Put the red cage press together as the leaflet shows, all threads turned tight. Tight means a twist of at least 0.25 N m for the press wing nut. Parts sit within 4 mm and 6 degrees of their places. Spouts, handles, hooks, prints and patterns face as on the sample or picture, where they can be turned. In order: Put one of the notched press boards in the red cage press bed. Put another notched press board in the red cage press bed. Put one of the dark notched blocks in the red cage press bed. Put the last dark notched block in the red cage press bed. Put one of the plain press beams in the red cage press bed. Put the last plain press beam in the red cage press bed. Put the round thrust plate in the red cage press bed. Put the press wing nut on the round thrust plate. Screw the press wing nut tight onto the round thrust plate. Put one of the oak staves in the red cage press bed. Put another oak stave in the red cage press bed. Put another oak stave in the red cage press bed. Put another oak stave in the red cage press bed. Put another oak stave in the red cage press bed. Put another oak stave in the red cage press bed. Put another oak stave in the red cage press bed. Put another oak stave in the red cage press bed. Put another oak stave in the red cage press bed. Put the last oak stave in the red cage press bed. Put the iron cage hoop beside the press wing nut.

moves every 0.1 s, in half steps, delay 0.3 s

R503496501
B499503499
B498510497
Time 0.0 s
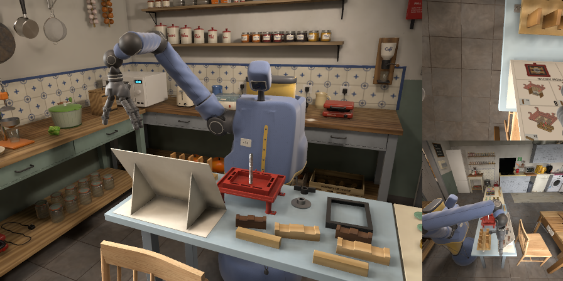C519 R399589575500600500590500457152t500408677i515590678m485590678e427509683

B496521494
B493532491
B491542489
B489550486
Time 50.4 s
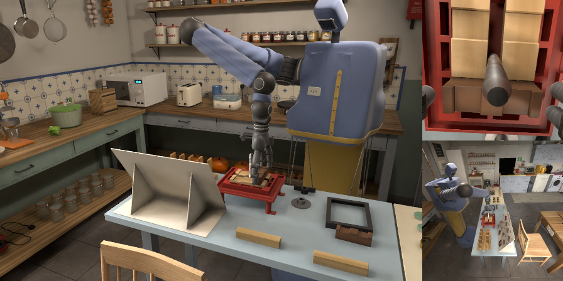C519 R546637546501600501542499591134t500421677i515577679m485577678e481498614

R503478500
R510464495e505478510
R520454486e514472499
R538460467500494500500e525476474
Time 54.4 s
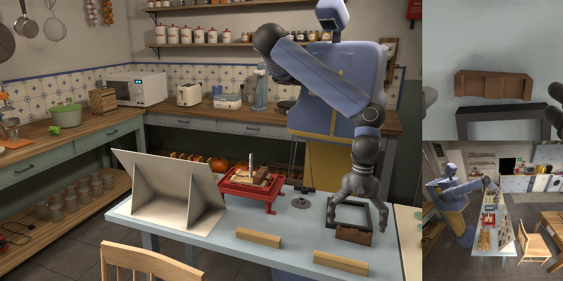C519 R614653475500600500412500547126t500425677i515574679m485574678e552508546

R503512503t500507501i500493501m500493501
Rt500496499i500502499m500503499
Ri500502499
hold
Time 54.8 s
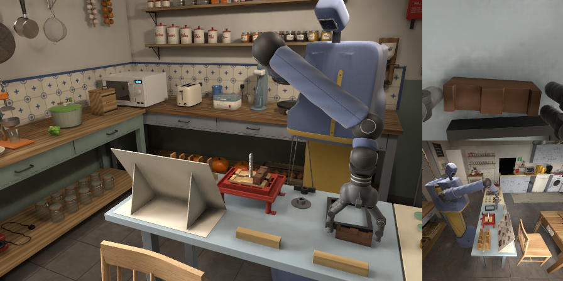C519 R613661475500600500411500547118t500429678i515571679m485570679e552515544

Rt500504500i500497500m500496500
Rt500513500i500488500m500488500
Rm500488500
Rt500500499i500499500m500499500
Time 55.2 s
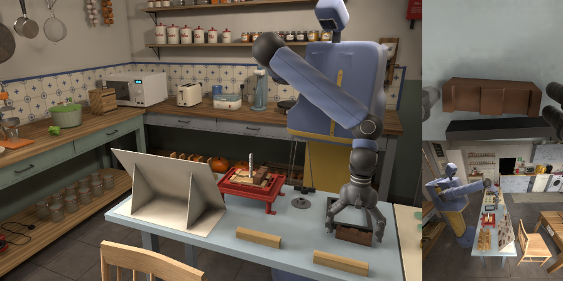C519 R613661475500600500412500547122t500427677i515572678m485572678e552515544

Rt500509501i500495501m500493501
Rt500523500i500485501m500483501
Rt500532498i500477500m500476500
hold
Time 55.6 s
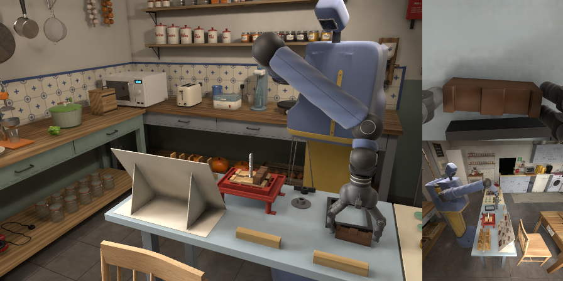C519 R613661475500600500412500547108t500434677i515565678m485564678e552515544

R500496500t500534496i500473498m500472498
R500484500i500472498
R498468506
R483446520t500532497i500475499m500474499
R465432536t500530497i500476499m500475499
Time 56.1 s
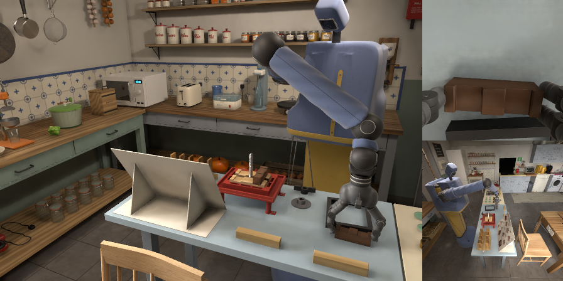C519 R613661475500600500412500547103t500437677i515563678m485563678e552515544

R442428553t500528498i500478499m500477499
R425432567500506500500t500527498i500479499m500478499
R415436575502518501500t500526499i500480500m500479500e412450567
R416440578503532500500t500525499e412456572
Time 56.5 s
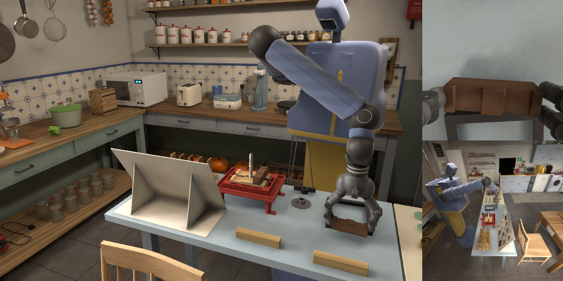C519 R609652479500600500412500547103t500437677i515563678m485563678e547507548

R417442579503542500500i500481500m500480500
R416442578502550501500
R416442578502554501500
R417442576503556500500e418474588
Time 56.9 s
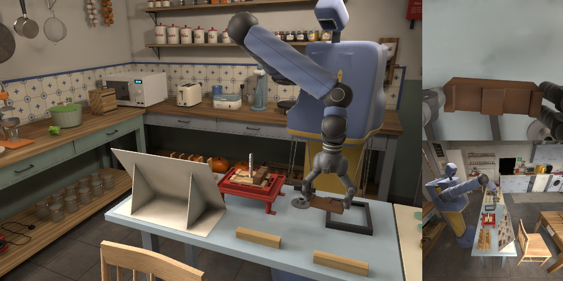C519 R593638494500600499418501557104t500437677i515563678m485563678e528496562

R417442576503560500500e421476593
R417442576503562500500e426478597
R416442578502562501500e429482602
R416442578502562501500e434484606
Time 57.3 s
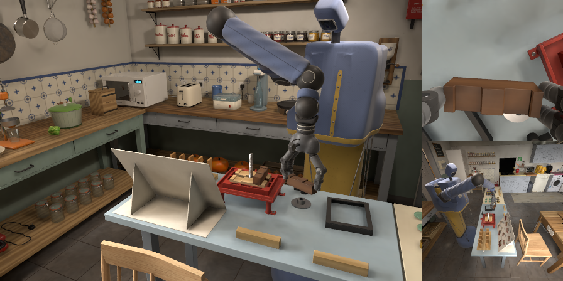C519 R575627510500600499444501583104t500437677i515563678m485563678e509489581

R416442578504560501500e439484609
R416442578503558500500e447484612
R417442576502554501500e450488615
R417448579502550501500e454492616
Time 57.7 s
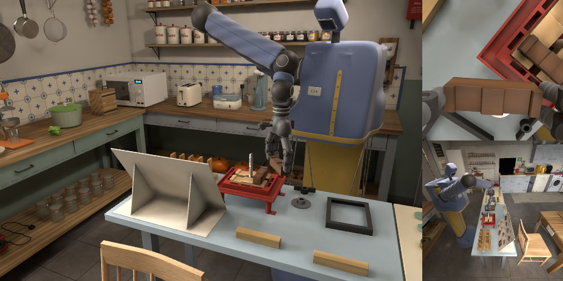C519 R557615526500600498486502599104t500437677i515563678m485563678e494485604

R421470575503544500500e459504604
R427498567503536500500
R444544550503522503500
R462580533503510503500
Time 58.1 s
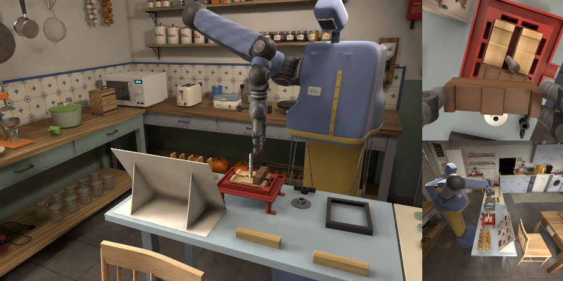C519 R540604542500600499525501597104t500437677i515563678m485563678e483481629

R481600516e474558491
R495596506e480554480
R503580503e483550477
R504562501e485540484
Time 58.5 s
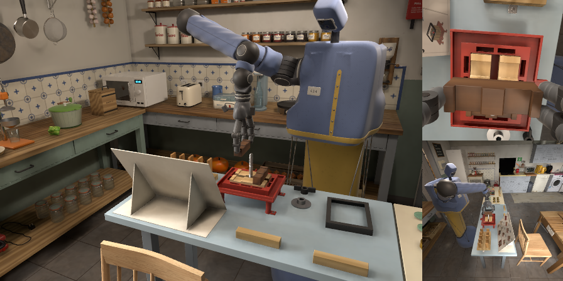C519 R527612554500600500541500591104t500437677i515563678m485563678e475489640

R504542501e489528491
R504526501e491518498
R503510500
hold
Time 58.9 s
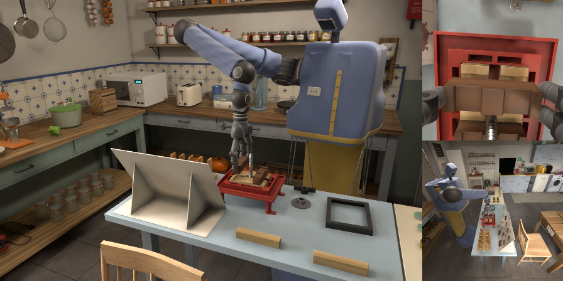C519 R526629555500600501542499591104t500437677i515563678m485563678e472498636

hold
hold
hold
hold
